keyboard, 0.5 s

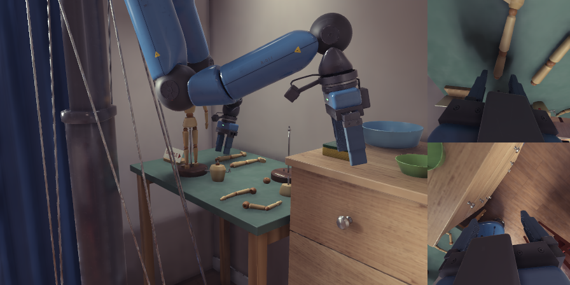R 261 193 732, 22 98 -2, -9 0 -100, 94. L 31 423 1657, -22 96 -15, 57 0 -82, 49. Base. Camera 474, 0 23 97, 100 2 0

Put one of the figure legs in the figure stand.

L> a7 f31 s4 x40
